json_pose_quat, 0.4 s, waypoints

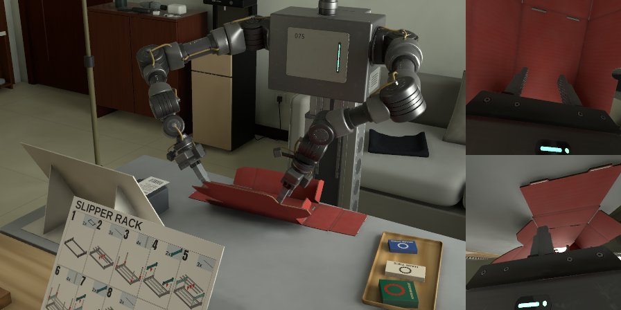R 492 -223 820, 4 61 -79, -100 -3 -8, 0. L 447 31 808, -1 -42 -91, -100 1 0, 60. Base. Camera 2063 701 1684, -82 -43 -39, -47 88 1
{"right": {"position": [0.492, -0.223, 0.820], "rotation": [0.250, -0.687, 0.650, 0.205], "gripper": 0.000}, "left": {"position": [0.447, 0.031, 0.808], "rotation": [0.156, 0.686, -0.695, 0.151], "gripper": 0.060}, "base": [0.000, 0.000, 0.000]}

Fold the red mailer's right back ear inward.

{"right": {"position": [0.539, -0.237, 0.820], "rotation": [0.271, -0.613, 0.704, 0.234]}, "left": {"position": [0.453, 0.014, 0.793], "rotation": [0.148, 0.689, -0.694, 0.146]}}
